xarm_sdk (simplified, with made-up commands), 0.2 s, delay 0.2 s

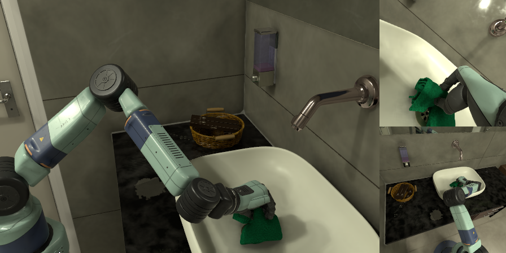R 615 281 94, 22 39 -89, 44 78 45, 10, tips 17 26 125, 21 50 126, 7 51 127, -13 48 121, -27 49 109. Camera 829 -441 729, -44 77 -46, 88 47 -5
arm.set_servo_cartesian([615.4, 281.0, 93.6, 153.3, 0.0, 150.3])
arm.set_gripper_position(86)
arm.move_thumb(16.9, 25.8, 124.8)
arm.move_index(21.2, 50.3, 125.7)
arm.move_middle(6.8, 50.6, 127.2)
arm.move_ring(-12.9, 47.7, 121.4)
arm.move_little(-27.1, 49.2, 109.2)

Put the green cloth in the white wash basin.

arm.set_servo_cartesian([616.8, 281.5, 77.7, 152.8, 0.0, 150.3])
arm.set_gripper_position(0)
arm.move_thumb(19.0, 64.1, 108.5)
arm.move_index(18.9, 28.2, 114.5)
arm.move_middle(4.9, 37.2, 119.5)
arm.move_ring(-12.7, 47.0, 121.1)
arm.move_little(-27.2, 49.1, 109.2)
